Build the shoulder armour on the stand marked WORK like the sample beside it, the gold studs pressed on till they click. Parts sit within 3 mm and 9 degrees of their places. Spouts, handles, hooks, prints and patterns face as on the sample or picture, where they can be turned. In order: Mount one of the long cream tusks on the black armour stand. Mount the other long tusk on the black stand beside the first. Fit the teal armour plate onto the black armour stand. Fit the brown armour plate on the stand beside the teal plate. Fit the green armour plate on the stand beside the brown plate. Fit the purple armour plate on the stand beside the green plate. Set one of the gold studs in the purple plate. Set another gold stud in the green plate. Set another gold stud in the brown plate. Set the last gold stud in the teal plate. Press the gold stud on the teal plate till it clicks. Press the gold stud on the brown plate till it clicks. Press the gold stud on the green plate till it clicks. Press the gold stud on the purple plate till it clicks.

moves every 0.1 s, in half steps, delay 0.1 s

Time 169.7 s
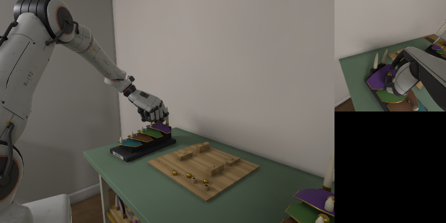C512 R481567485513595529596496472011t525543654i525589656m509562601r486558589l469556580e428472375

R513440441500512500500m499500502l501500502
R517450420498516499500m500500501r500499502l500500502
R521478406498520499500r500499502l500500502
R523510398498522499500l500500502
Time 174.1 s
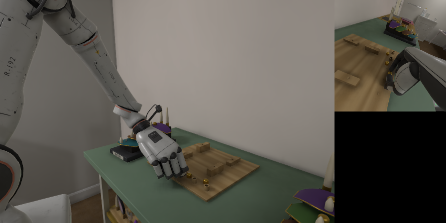C512 R504594408526595515562495422003t524548655i525583657m509562605r486557594l470556585e435461354

Rt501509496i501492496r500500496
Rt501510496i502491496m500500495r500500496l501501496
Rm500500495r500500496
Rr500501496l501501497
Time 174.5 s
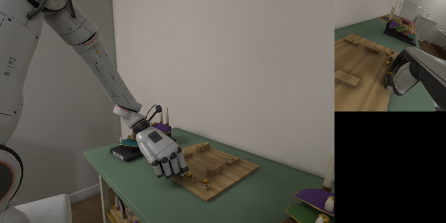C512 R504594408526595515562495422001t525549654i526582656m509561600r486557590l470556580e435461354

Ri501490496m500500496r500501496l500501497
Rm500500496r500501496l500501497
R501496498
R501482498t501510496m500501496r500501496l500501497
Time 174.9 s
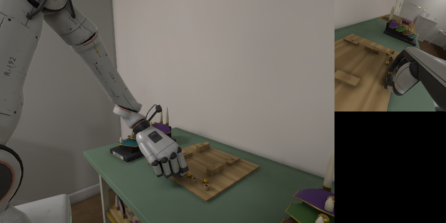C512 R504594408526595515562495422001t525549654i526582656m509561594r486558585l470558576e435461354

R498466501
R490458514500496500500
R481454532500490500500m500502498r499502498l500501499
R470458552500486500500
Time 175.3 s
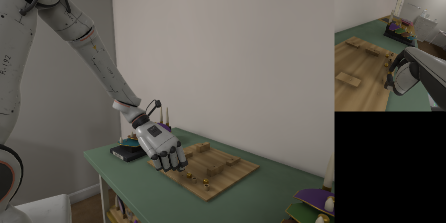C512 R503588409526595515563495423001t524549654i526582656m509562590r486559581l469559573e433459351

R461462568500484500500
R457466578500478500500
R457470578502474501500
R454468581502474501500
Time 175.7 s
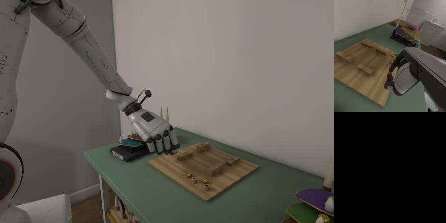C512 R495579424524595518573495431002t524549654i526581656m509564589r486560580l469560573e430459351

R454468581501476502500
R453468585501474502500
R455470583502474501500
R456470579502472501500
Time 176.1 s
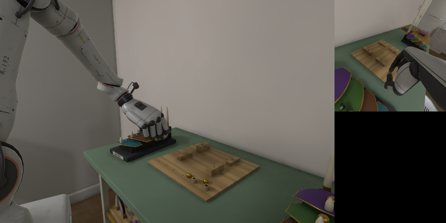C512 R485573443519596522584495447002t524549654i526581656m509564589r485560580l469560573e427460355

R457472578502472501500
R459474576502476501500
R460478572502482501500
R468482558504486501500
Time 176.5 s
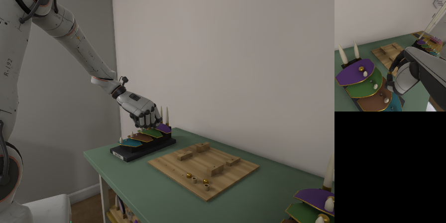C512 R475567460515596525593495464002t524549654i526581656m509564589r485560580l469560573e424462359

R478488538504488501500
R489492518
hold
hold
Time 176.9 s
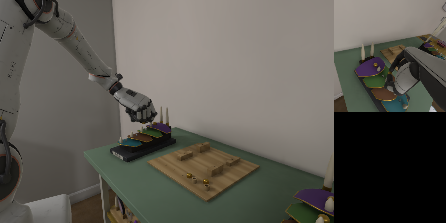C512 R469564470513595527596495472002t524549654i526581656m509564589r485560580l469560573e423464362

hold
hold
hold
hold
R504508509
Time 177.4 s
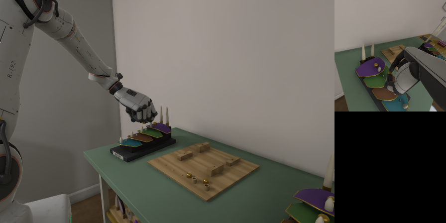C512 R470564470512595528596496472002t524549654i526581656m509564589r485560580l469560573e423464362

R508518519
R507524520
R506524516
R504520507
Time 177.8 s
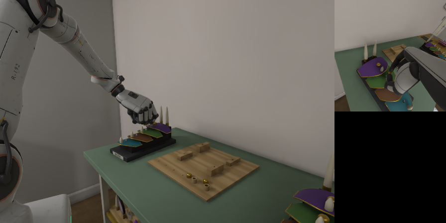C512 R471568474512595527596496471002t524549654i526581656m509564589r485560580l469560573e424466366

R502518501
R499518498
R499518498
hold
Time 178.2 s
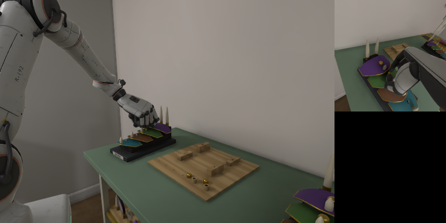C512 R471573475512595528596496471002t524549654i526581656m509564589r485560580l469560573e424468369

hold
hold
Rt501508497i502493497
Rt500503499i500497499
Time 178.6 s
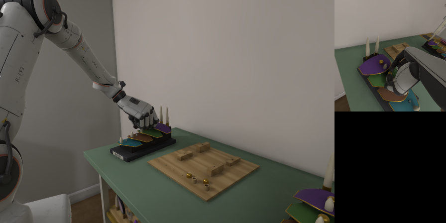C512 R471574475512595528596496472002t524549654i526581656m509564589r485560580l469560573e424468369

R501500498t500499500i500501500
Rt500498500
Rt500498500i500502500
Rt500497500i500503500
Rt500494501i499507500m500499503r500499502l500499502
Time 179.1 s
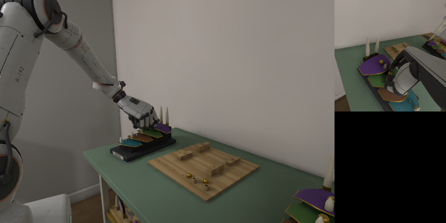C512 R471574475512595528596496472005t524547654i526583657m509564589r485560580l469560573e424468369

Rt500495500m500499508r501496504l500500504
Rt500498500m500499508r500498508l500498505
Rt500501500i500501500m500500509r500499506l501497508
R499494498m499500508r500500504
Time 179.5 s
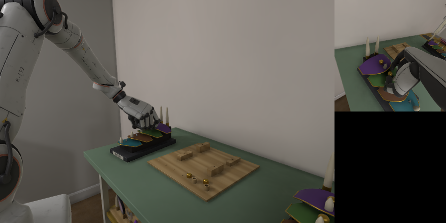C512 R471574475512595528596496472013t524542655i525590657m509563596r486557584l468559576e424468370

R499480498t500501500m499499507r500500503l501499503
R501464496m500500503r500500503l501500502
R508454484500504500500m500500502r500500503l501500502
R519454466500508500500r500500503
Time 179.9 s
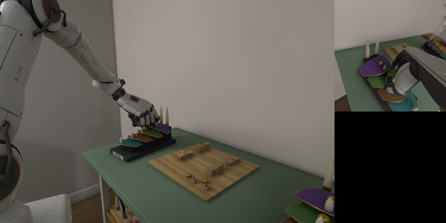C512 R471570475512595528596496472011t524544655i525590657m509562604r486557590l469556582e424467368

R536464443500512500500m500500502r500500503l500499502
R549478422498518499500
R554496413498522499500
R554510411500524500500
